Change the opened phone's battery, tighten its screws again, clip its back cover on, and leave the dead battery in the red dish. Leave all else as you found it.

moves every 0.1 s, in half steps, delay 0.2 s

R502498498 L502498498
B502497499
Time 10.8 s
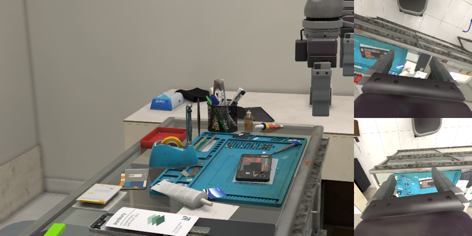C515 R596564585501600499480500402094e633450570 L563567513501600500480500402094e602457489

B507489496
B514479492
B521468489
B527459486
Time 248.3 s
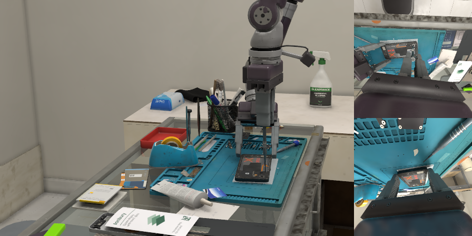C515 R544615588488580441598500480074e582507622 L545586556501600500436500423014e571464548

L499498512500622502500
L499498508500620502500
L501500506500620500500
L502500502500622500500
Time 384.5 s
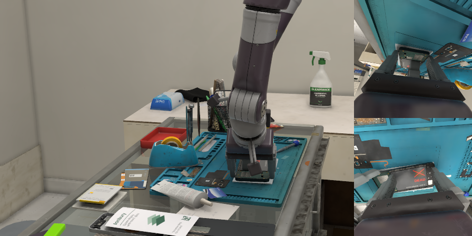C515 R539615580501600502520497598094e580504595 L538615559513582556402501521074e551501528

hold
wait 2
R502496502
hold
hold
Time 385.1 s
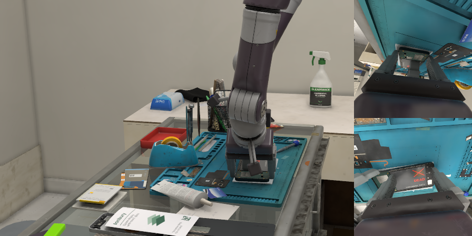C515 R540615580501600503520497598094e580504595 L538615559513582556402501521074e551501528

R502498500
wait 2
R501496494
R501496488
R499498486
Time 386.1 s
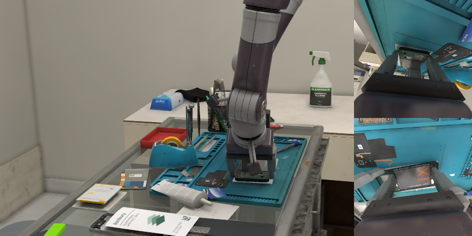C515 R539615577501600503520497598094e580505594 L538615559513582556402501521074e551501528

R504502502
R504502502
hold
hold
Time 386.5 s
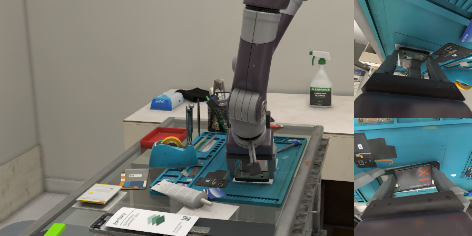C515 R539615577501600503520497598094e580505594 L538615559513582556402501521074e551501528

R504502504
R503502506
R505502509
R505502511
R505502511
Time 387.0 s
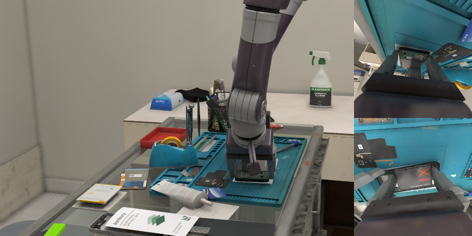C515 R539615577501600502520498598094e580505594 L538615559512582556402501521074e551501528

R505502511
R507502511
R507502511
R507502513
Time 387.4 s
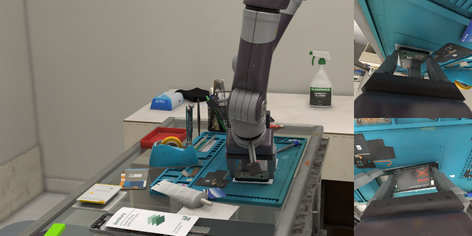C515 R539616578501600502520498598094e580505595 L538615559513582556402501521074e551501528

R507502513
R507502513
R507502513
hold
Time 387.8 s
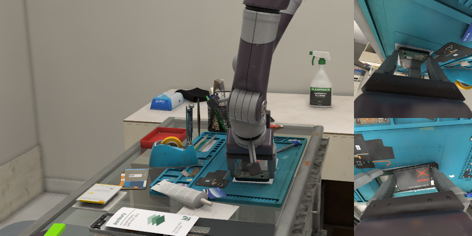C515 R539616579500600502520498598094e580505595 L539615560513581557402501521074e551501528

hold
R505502511
R505502509
R505500507
hold
hold
R505500507
R505498507
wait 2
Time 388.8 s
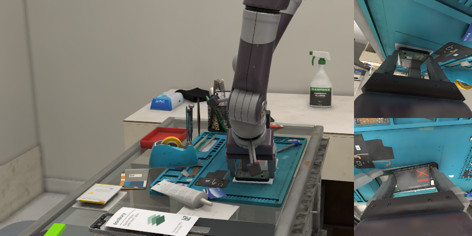C515 R539615579500600502520498598094e580505595 L539615560513581557402501521074e551501528

hold
hold
R505498507
hold
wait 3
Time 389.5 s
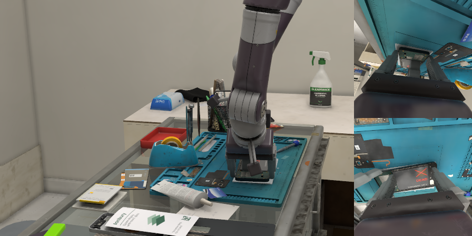C515 R539615579501600502520498598094e580504595 L538615559513582556402501521074e551501528

R502498502
R502496502
R502494500
R502494498
R501496494498500502500
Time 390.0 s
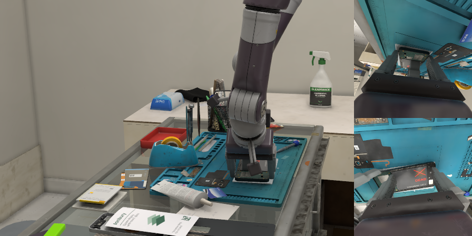C515 R539615579501600503520497598094e580504595 L538615559513582556402501521074e551501528

R501500492496500502500
R501500492496500502500
R503500494
hold
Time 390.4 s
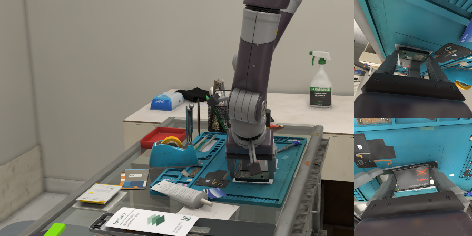C515 R539615578500600501520499598094e580504595 L538615559513582556402501521074e551501528

hold
hold
R500498502502500500500
hold
R502500500
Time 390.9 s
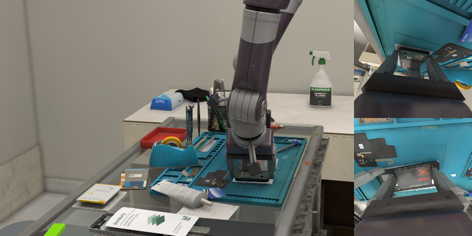C515 R539615578500600501520499598094e580504594 L538615559513582556402501521074e551501528

R504502500
R504504500
R502502502
hold
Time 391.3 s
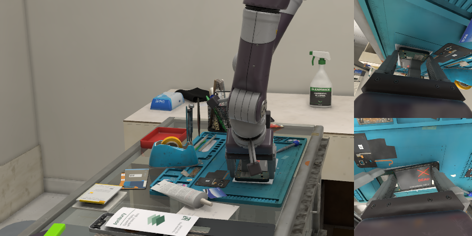C515 R539616577500600502520498598094e580505594 L538615559512582556402501521074e551501528

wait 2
R504502502
R504502504
R503502506
R503502508
R505502511
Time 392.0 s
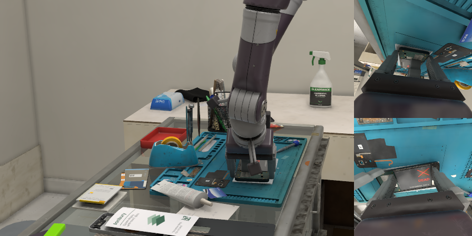C515 R539616578500600501520499598094e580505594 L538615559512582556402501521074e551501528

hold
hold
hold
hold
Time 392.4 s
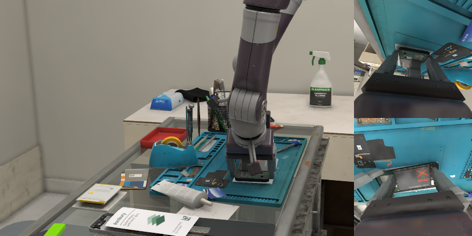C515 R539616578500600501520499598094e580505595 L538615559512582556402501521074e551501528

R503500506
hold
hold
R503498506
hold
R504496504
hold
R504496504
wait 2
R504496504502500498500
R503496506
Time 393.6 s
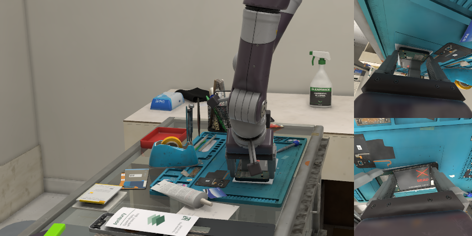C515 R539615579500600501520499598093e580504595 L538615559513581557402501521074e551501528

R503496506
hold
hold
R502496496502500500500
R503496490504500500500
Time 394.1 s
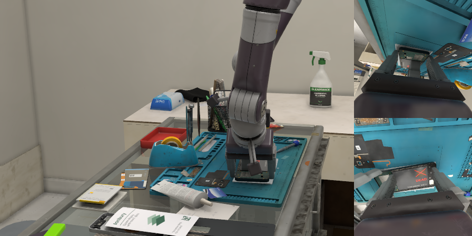C515 R539615579501600502520498598094e580504595 L538615559512582556402501521074e551501528

R503498492
R502502496
R502502500
R502502502
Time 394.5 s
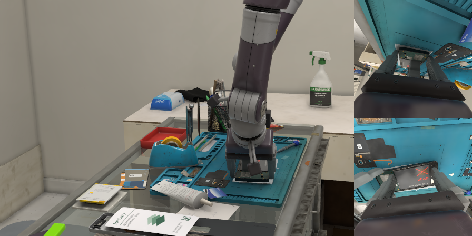C515 R539615578501600504520496598094e580505594 L538615559512582556402501521074e551501528

hold
hold
R504500504
R503502506
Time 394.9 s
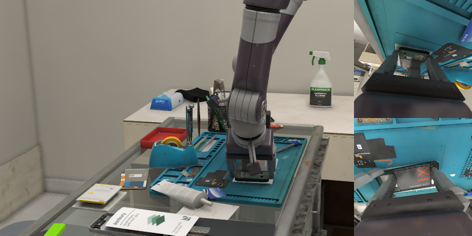C515 R539615578501600503520497598094e580505594 L538615559512582556402501521074e551501528

R503502508
R505502509
R505502511
hold
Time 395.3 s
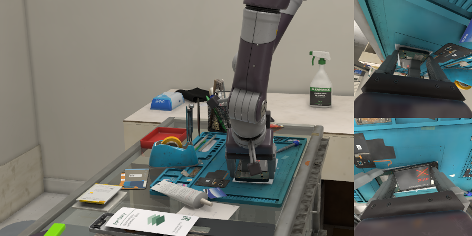C515 R539615578501600503520497598094e580505594 L538615559512582556402501521074e551501528

R505500509
hold
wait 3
R505498507
hold
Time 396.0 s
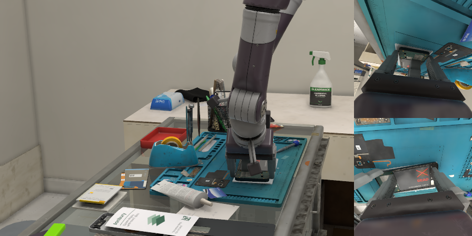C515 R539615579500600502520498598094e580505595 L538615560513582557402501521074e551501528

R505498507
R505496507
hold
R504496504
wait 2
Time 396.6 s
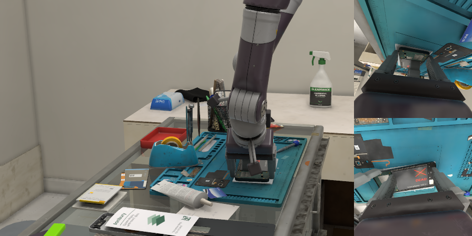C515 R539615579501600503520497598094e580504595 L538615559512582556402501521074e551501528

hold
R501498494
R499500488
hold
R502502496
